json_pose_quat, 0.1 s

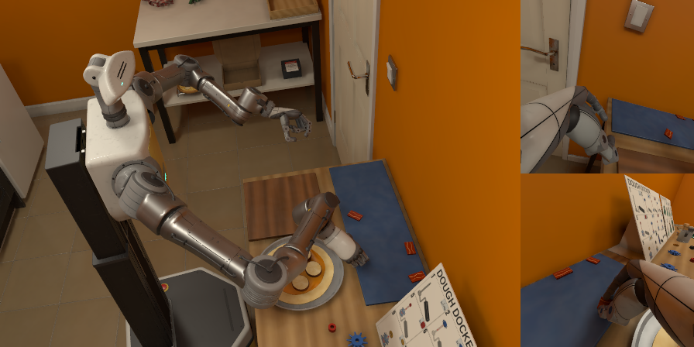R 663 -329 27, 49 11 -87, 27 -96 3, 4, tips 16 36 134, 17 66 135, 7 47 79, -11 44 70. L 612 147 134, 16 -75 -65, -98 -21 0, 17, tips 16 -27 123, 18 -74 124, 7 -47 80, -11 -43 71. Base. Camera 295 -1196 1330, 8 71 -70, 97 -22 -12
{"right": {"position": [0.663, -0.329, 0.027], "rotation": [0.023, -0.956, -0.134, -0.259], "gripper": 0.004, "thumb": [0.016, 0.036, 0.134], "index": [0.017, 0.066, 0.135], "middle": [0.007, 0.047, 0.079], "ring": [-0.011, 0.044, 0.070]}, "left": {"position": [0.612, 0.147, 0.134], "rotation": [0.266, 0.706, -0.570, 0.327], "gripper": 0.017, "thumb": [0.016, -0.027, 0.123], "index": [0.018, -0.074, 0.124], "middle": [0.007, -0.047, 0.080], "ring": [-0.011, -0.043, 0.071]}, "base": [0.000, 0.000, 0.000]}

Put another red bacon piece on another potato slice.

{"right": {"position": [0.661, -0.315, 0.026], "rotation": [-0.013, -0.966, -0.017, -0.257], "gripper": 0.003, "thumb": [0.016, 0.037, 0.134], "middle": [0.007, 0.047, 0.078]}, "left": {"index": [0.017, -0.074, 0.124], "middle": [0.006, -0.047, 0.080]}}
